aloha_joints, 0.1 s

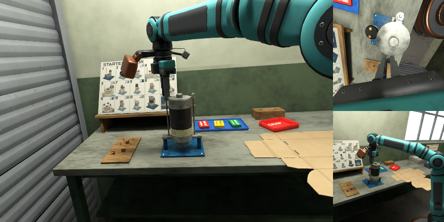R joints -7 10 78 0 92 -82, 748 82 242, 0 0 -100, -100 2 0, 11. Camera 61 352 385, 90 -35 -28, -38 -92 -8
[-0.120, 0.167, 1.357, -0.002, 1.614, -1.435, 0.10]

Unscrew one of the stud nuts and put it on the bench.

[-0.122, 0.168, 1.354, -0.002, 1.616, -2.009, 0.00]
